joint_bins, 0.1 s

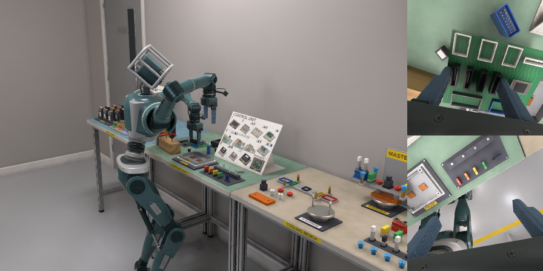R joints 1 126 28 122 -45 91 -139, 301 -288 329, 0 0 -100, 0 -100 0, 110. L joints 96 34 -101 124 -90 82 -72, 338 94 96, 0 1 -100, 31 -95 -1, 69. Torso joints 401. Base. Camera -421 -2356 880, 30 91 -28, 95 -32 0

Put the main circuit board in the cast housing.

128 128 128 128 128 128 128 255 123 109 127 124 123 126 143 141 128 128 128 128
